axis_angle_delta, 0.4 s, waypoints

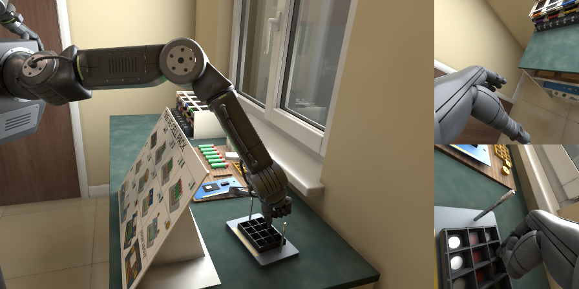R 181 -729 29, -2 -14 -99, 99 -11 0, 0, tips 18 35 68, 17 28 99, 5 36 62, -8 34 56, -19 32 50. L 444 231 348, 0 0 -100, -100 0 0, 81, tips 13 10 103, 18 -89 104, 3 -90 105, -11 -90 102, -24 -88 86. Base. Camera -478 -746 500, 90 24 -38, 28 -96 6

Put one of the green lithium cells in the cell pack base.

right position: 0.8 -0.7 -0.2; rotation: 0.07 -0.77 0.64 0.3; thumb: 0.0 0.1 0.0; index: -0.5 3.0 0.9; middle: 0.0 0.0 0.0; ring: 0.0 0.0 0.1; little: 0.0 0.0 0.0
left position: 0.1 -0.2 0.0; rotation: 0.80 0.60 -0.01 0.2
base: 0.0 0.0 0.0
